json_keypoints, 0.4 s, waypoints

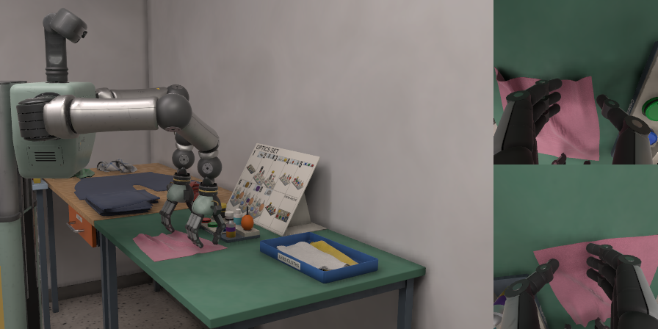R 496 -28 33, -7 -3 -100, -89 -46 7, 43, tips 0 -36 145, 23 25 146, 0 25 146, -23 24 147. L 401 139 33, -8 -4 -100, 88 46 -9, 56, tips 0 43 145, 23 -30 146, 0 -31 147, -23 -32 146. Base. Camera 546 -1745 566, 5 98 -17, 100 -5 0
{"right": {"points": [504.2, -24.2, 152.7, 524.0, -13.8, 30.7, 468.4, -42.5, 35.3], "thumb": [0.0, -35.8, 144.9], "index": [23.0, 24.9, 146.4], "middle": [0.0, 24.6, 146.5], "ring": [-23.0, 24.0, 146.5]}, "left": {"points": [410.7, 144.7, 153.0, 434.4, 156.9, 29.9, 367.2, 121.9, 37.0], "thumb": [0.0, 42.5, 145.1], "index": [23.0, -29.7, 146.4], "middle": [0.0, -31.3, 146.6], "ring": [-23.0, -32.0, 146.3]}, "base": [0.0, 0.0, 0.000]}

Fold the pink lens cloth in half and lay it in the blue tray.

{"right": {"points": [492.6, -29.4, 152.6, 508.1, -21.7, 31.3, 464.0, -44.5, 34.4], "thumb": [0.0, -26.1, 144.9], "index": [23.0, 22.3, 146.9], "middle": [0.0, 21.0, 146.5], "ring": [-23.0, 20.8, 146.5]}, "left": {"points": [406.8, 140.8, 151.8, 417.1, 146.2, 29.7, 372.5, 123.1, 35.4], "thumb": [0.0, 26.8, 144.7], "index": [23.0, -21.2, 146.4], "middle": [0.0, -21.1, 146.6], "ring": [-23.0, -22.1, 146.4]}, "base": [0.0, -0.1, 0.000]}
